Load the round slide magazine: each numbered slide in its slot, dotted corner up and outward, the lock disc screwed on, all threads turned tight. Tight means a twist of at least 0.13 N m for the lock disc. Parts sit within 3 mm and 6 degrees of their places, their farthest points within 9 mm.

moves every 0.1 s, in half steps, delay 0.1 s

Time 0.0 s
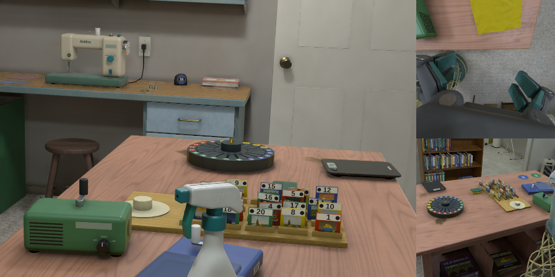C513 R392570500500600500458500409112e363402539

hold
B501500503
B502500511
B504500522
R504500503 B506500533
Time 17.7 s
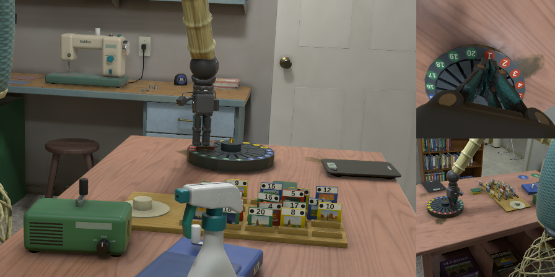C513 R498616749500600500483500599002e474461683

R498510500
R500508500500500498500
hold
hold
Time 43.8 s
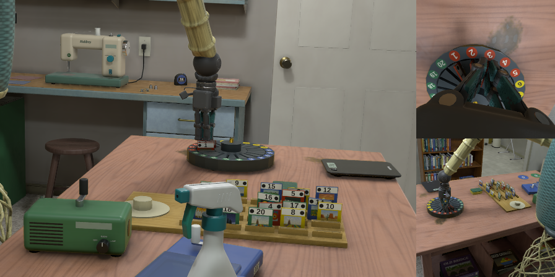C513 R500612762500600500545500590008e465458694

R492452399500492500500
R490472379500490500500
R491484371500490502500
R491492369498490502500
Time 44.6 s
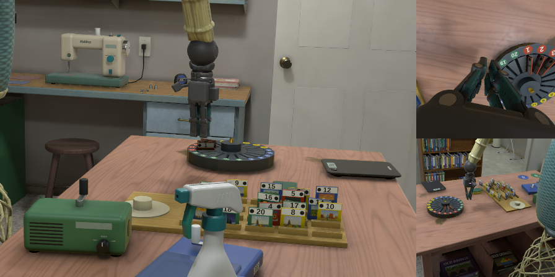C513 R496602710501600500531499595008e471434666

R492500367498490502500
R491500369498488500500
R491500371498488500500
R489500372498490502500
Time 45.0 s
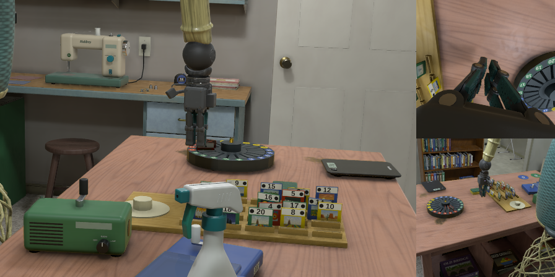C513 R494602681500600501523499597008e474429650

R489500368498490500500
R491500369498490500500
R491500371498490500500
R491500371500490500500
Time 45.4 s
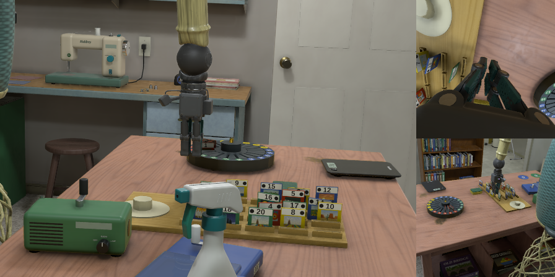C513 R492602652500600500515500599008e476426634

R491502371500490500500
R490506377498490502500
R492506389498490502500
R494506416498492500500
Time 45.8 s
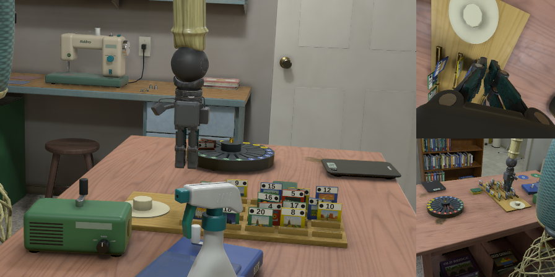C513 R490603625500600501508499600008e477426613

R495508444
R496508473498498500500
R499504492
hold
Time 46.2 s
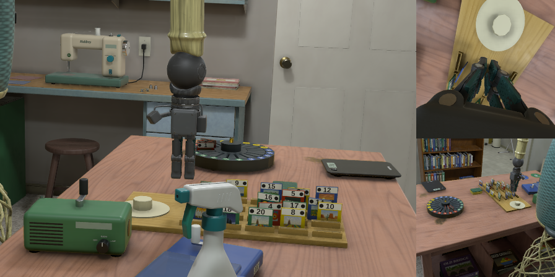C513 R489605614500600500504500600008e478428609

hold
hold
hold
hold
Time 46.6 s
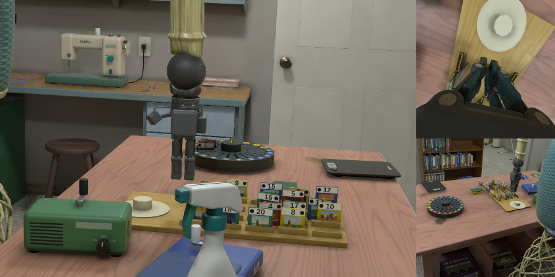C513 R489605614500600500504500600008e478428610

R499500504
hold
R500498502
hold
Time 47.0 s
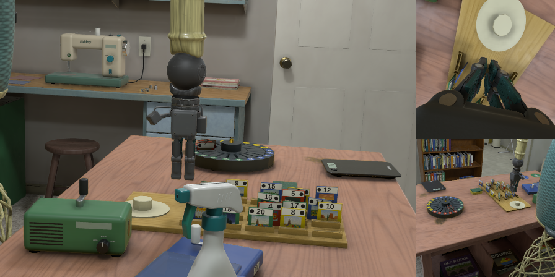C513 R489605615500600500504500600008e478428610

hold
R506502499
R514506498
R523512498
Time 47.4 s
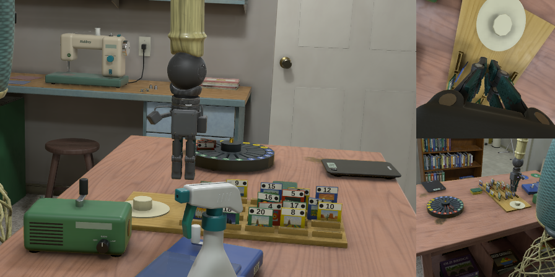C513 R491605614500600500504500600008e478428608

R529518497500502500500e513522484
R523524498e514526498
R512528500e516528511
R504528501e515526517
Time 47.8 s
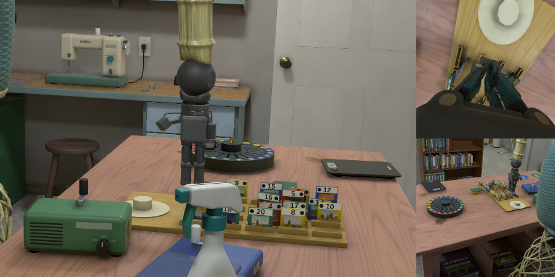C513 R496610614500600500505500600008e481434606

R500526500e514524523
R498522500e513522520
R500516502e510516516
R500510502e505510509
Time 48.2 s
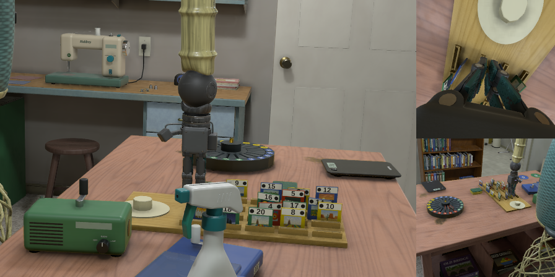C513 R496615614500600500505500600008e484438610

R498502500500500500492e501504504
R498498500
hold
hold
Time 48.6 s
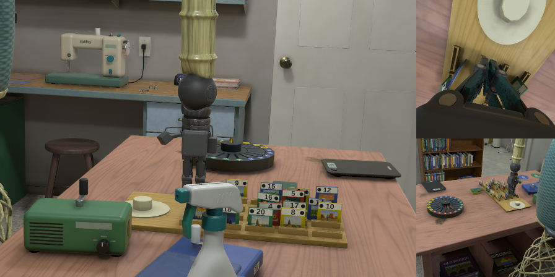C513 R496616614500600500505500600002e484439611

R500498500
R500486500e492486489
R498466502e484470477
R498436502e467444456
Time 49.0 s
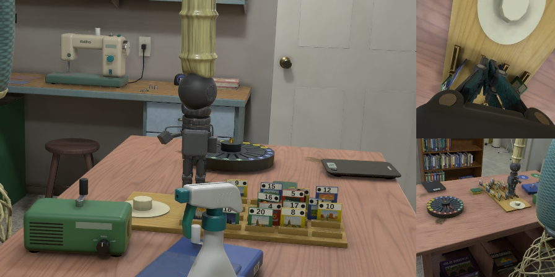C513 R496614614500600500505500600002e482436608

R501414508500502500500e452428445
R507414546500512500500e454434470
R514430587500522500500
R521454617498530502500
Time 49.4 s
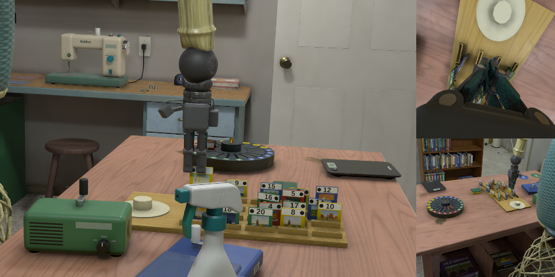C513 R497597620501600501511499599002e473421605

R525476630500534502500
R523488631502536500500
R523494630502538500500
R523496630500538500500
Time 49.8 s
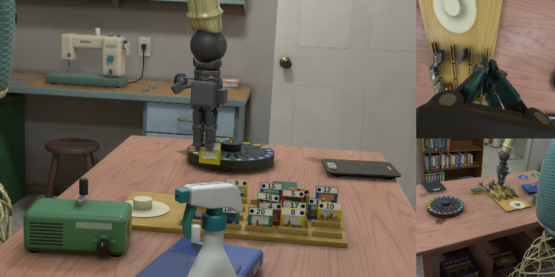C513 R502592648500600500537500593002e473421624

R523500631500536498500
R524500634502538498500
R523500631502538498500
R523498630502538498500
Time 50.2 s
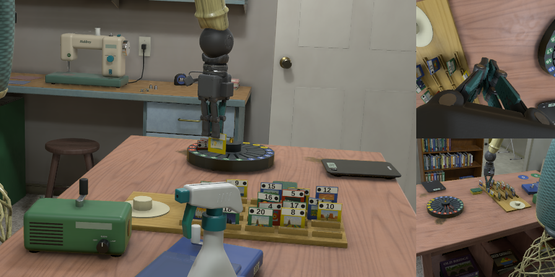C513 R507592677500600499562501578002e472425646

R523500628502536500500e484526595
R525498632500536500500e480528594
R523500631500538500500e481532590
R523498630502538498500
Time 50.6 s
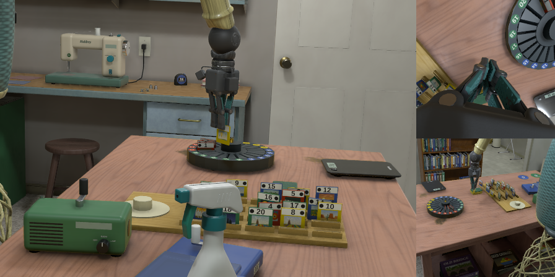C513 R512592706499600499582501558002e468431666

R523500628502536498500
R525500632500538498500
R523502630500538498500
R523502631502538498500
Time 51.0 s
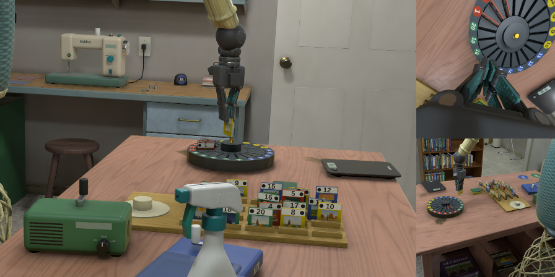C513 R518592734499600499595501532002e463441685

R523504630502536498500e485568568
R524512626500536498500e503582545
R524520624500536498500e515596533
R520534601502532498500e516598527
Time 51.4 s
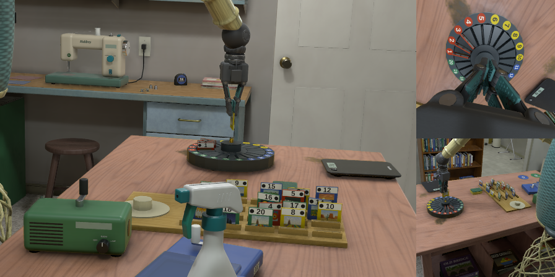C513 R522594763500600499600500504002e463460697

R516544574502526498500e513592518
R508542536502518498500e513566508
R505532509502512498500
R503518496
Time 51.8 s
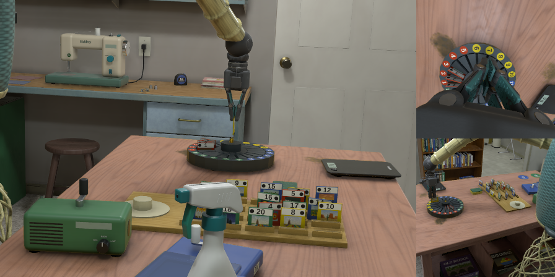C513 R525602777500600500599500486002e465474700

hold
hold
hold
hold
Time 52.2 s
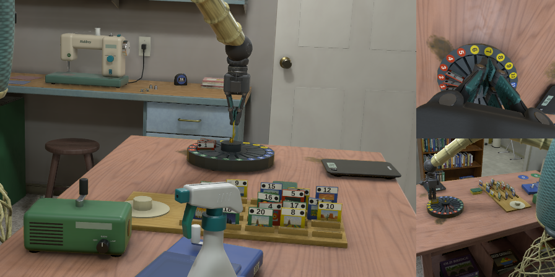C513 R525604777500600500599500485002e465475700

hold
R500498498
R501500496
R500500498
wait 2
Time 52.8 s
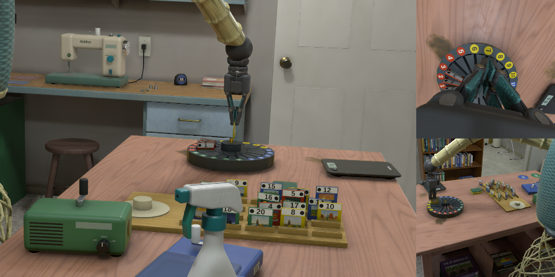C513 R525604776500600500599500485002e465475700

R500502500
R500504500
R500508502
R500510502
